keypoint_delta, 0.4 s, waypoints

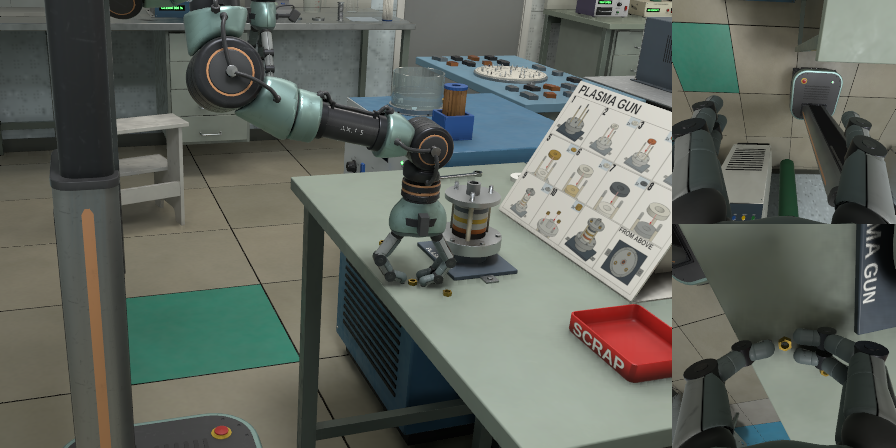R 147 552 1137, -1 100 0, 99 1 11, 18, tips 0 -18 129, 12 17 130, -12 17 130. L -149 329 1729, 0 100 0, 30 0 -95, 126, tips 0 75 145, 12 -74 147, -12 -74 147. Base. Camera 554, 2 37 93, 100 -4 0

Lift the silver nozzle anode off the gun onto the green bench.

R500464500505499500496499499t500500500i500501500m500500500 L500500500 B500500500
